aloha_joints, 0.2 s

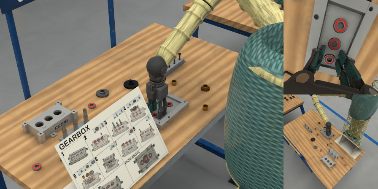R joints 103 46 47 121 80 57 -7, 586 -207 34, 0 0 -100, -99 15 0, 41. Torso joints 808. Base. Camera -146 1079 1242, 43 -68 -60, -85 -52 -2
[1.796, 0.807, 0.816, 2.111, 1.389, 0.990, -0.120, 0.37, 0.808, 0.000, 0.000, 0.000]

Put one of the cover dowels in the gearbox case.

[1.823, 0.797, 0.829, 2.115, 1.425, 1.007, -0.126, 0.37, 0.808, 0.000, 0.000, 0.000]
